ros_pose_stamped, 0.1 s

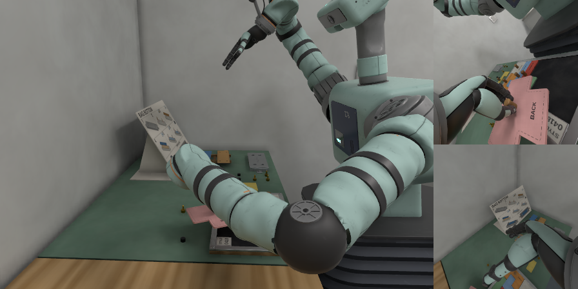R 405 -128 451, 52 50 -70, 39 -86 -33, 81, tips 13 -10 103, 18 89 104, 3 90 105. L 433 81 89, -6 -24 -97, 31 92 -25, 7, tips 13 -30 104, 20 -49 105, 5 -49 105. Base. Camera 396 784 433, 6 -97 -25, -100 -6 0
right_pose: {position: {x: 0.4047, y: -0.1285, z: 0.4510}, orientation: {x: -0.911, y: -0.133, z: -0.317, w: 0.227}}
right_gripper: {position: 0.0806}
right_thumb: {thumb_x: 0.0126, thumb_y: -0.0104, thumb_z: 0.1033}
right_index: {index_x: 0.0178, index_y: 0.0890, index_z: 0.1043}
right_middle: {middle_x: 0.0034, middle_y: 0.0896, middle_z: 0.1053}
left_pose: {position: {x: 0.4334, y: 0.0812, z: 0.0893}, orientation: {x: -0.161, y: -0.979, z: 0.124, w: 0.009}}
left_gripper: {position: 0.0070}
left_thumb: {thumb_x: 0.0130, thumb_y: -0.0297, thumb_z: 0.1043}
left_index: {index_x: 0.0203, index_y: -0.0493, index_z: 0.1050}
left_middle: {middle_x: 0.0053, middle_y: -0.0493, middle_z: 0.1048}
base: {forward: 0.0000, left: 0.0000, turn_left: 0.000}

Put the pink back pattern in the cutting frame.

right_pose: {position: {x: 0.4046, y: -0.1285, z: 0.4510}, orientation: {x: -0.911, y: -0.133, z: -0.317, w: 0.227}}
left_pose: {position: {x: 0.4042, y: 0.0789, z: 0.0895}, orientation: {x: -0.246, y: -0.962, z: 0.119, w: 0.022}}
left_gripper: {position: 0.0000}
left_thumb: {thumb_x: 0.0138, thumb_y: -0.0394, thumb_z: 0.1011}
left_index: {index_x: 0.0191, index_y: -0.0447, index_z: 0.1034}
left_middle: {middle_x: 0.0051, middle_y: -0.0454, middle_z: 0.1030}
base: {forward: 0.0000, left: 0.0001, turn_left: 0.000}
